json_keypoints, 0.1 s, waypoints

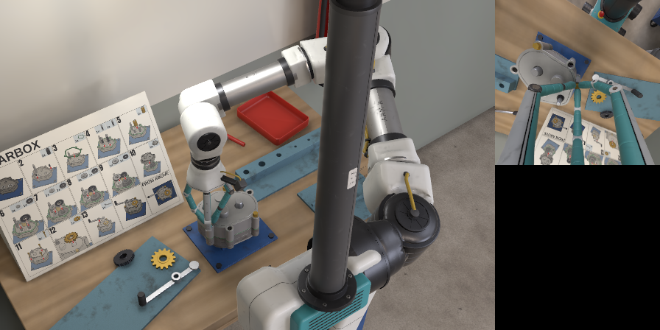R 430 -42 120, 0 0 -100, 1 100 0, 6, tips 0 -10 199, 8 4 200, -7 4 199. Base. Camera -408 406 1342, 56 -37 -74, -54 -84 1
{"arm": {"points": [429.5, -42.6, 239.6, 429.5, -55.4, 119.6, 429.7, -29.6, 119.6], "thumb": [0.0, -10.3, 199.0], "index": [7.9, 4.5, 199.5], "middle": [-7.4, 4.4, 199.2]}, "base": [0.0, 0.0, 0.000]}

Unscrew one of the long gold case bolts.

{"arm": {"points": [429.7, -42.7, 239.8, 434.7, -51.1, 119.8, 424.6, -33.8, 119.8], "thumb": [0.0, -4.3, 196.8], "index": [-1.4, -1.1, 195.8], "middle": [0.4, -0.6, 195.7]}, "base": [0.0, -0.4, 0.000]}
